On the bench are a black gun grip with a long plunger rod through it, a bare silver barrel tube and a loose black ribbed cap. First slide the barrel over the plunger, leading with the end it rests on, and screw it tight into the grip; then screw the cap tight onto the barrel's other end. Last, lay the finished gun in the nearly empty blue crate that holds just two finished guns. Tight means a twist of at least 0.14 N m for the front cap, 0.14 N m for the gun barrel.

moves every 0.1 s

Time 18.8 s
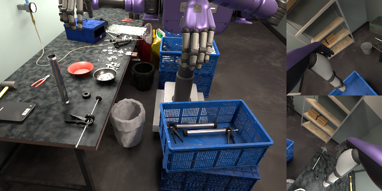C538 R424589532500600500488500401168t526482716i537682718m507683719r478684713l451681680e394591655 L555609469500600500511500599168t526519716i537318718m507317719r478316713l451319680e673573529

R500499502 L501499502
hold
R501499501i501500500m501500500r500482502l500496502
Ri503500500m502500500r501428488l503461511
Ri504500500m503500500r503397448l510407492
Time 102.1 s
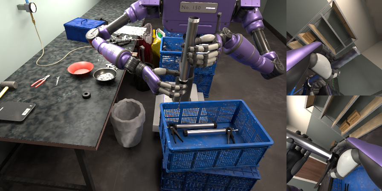C538 R561666498600506499498517401091t523529717i542641719m510652718r483575598l461573589e412652629 L563611493403500475475501597042t527451717i537383719m508382719r478382713l452382692e726674554

R501498501499496499500 L502498500500505500500
R499498498499491499500 L501498498500512499500
R498499496500485499500 L501499496501521499500e549459492
R498497495500485499500 L504498495500521500500e549451490
R500497497500488499500 L506497496500517500500t502478494r500503499e538453491
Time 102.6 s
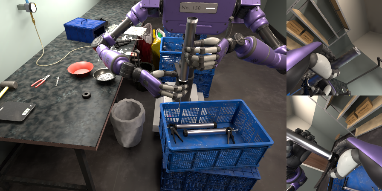C538 R560666498598506521519517403091t523529717i542641719m510652718r483575598l461573589e421666625 L562612493400499505505501600042t527451717i537383719m508383719r478382713l452382691e743661551

R500496499499490499500 L504497499500514499500
R500496498499491499500 L503497498500512498500
R500498497500491500500 L503499497500510497500
R500498497500492500500 L503498497500509498500
R500497499499494500500 L502498499500507498500
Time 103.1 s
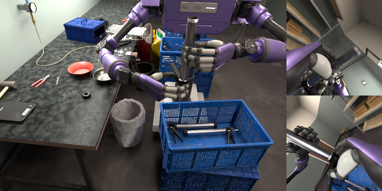C538 R559666498593505538536517408091t524529717i542641719m510652718r483575598l461573589e430670615 L563611493404498529529502596042t527450717i537383719m508382719r478382713l452382691e754637546

R500497499499495501500 L501498498500506497500
R500498499500495501500 L500498498500507497500
R500498498500494500500 L501498498500507498500
R500498499499494500500 L501498498500507498500
R501498499499493500500 L500498499500508497500e483440486
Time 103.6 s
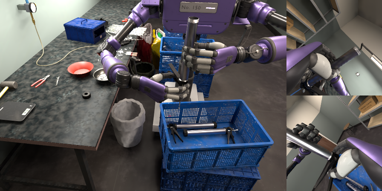C538 R558666497588506548547517413091t525529717i542641719m510652718r483575598l461573589e434669607 L563611492410498544544502590042t527450717i537383719m508383719r478382713l452382691e755611540

R500497498500491500500 L499497498499512497500e475440485
R500498497500489500500 L498498498499515497500
R500499496499487500500 L497499496499516497500t500479494e458456482
R501499496499485501500 L496499497498518497500e448469480
R502498495499484501500 L496498497498521497500e439479478
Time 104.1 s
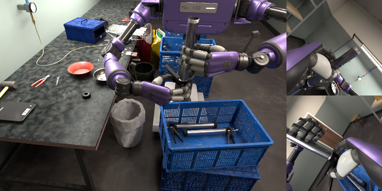C538 R557666496574505567566517427091t525529717i542641719m510652718r483575598l461573589e446666591 L563611492429499571571502571042t527450717i537383719m508382719r478382713l452382691e739588533

R502497495499483500500e550476445 L495497497498522497500
R503498496498483500500 L494498498498522498500
R503496497498485501500 L494497500499520499500
R503498498498486502500 L495500501499517499500
R502498500499490501500 L496499502499511500500
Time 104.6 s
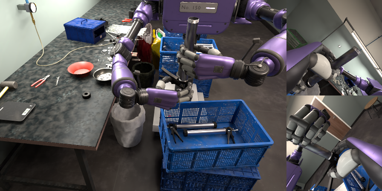C538 R557666494553505585583517447091t524529717i542641719m510652718r483575598l461573589e466655570 L563611492460501592592501540042t527450717i537383719m508382719r478381713l452382691e706586526

hold
R501497503
hold
hold
hold
